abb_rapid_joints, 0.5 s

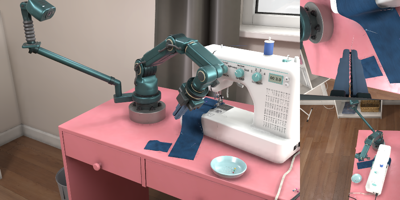R joints -23 51 60 2 108 92, 226 62 99, -60 -22 -77, 72 28 -64, 2. Camera 1266 -214 587, -91 16 -37, 19 98 -3
MoveAbsJ [-23.3,51.5,60.0,2.2,108.0,92.0], vmax, fine, tool0;
g_MoveTo 2.3;

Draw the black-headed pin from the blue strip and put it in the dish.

MoveAbsJ [-24.1,49.4,57.2,0.3,92.7,79.1], vmax, fine, tool0;
g_MoveTo 0.1;
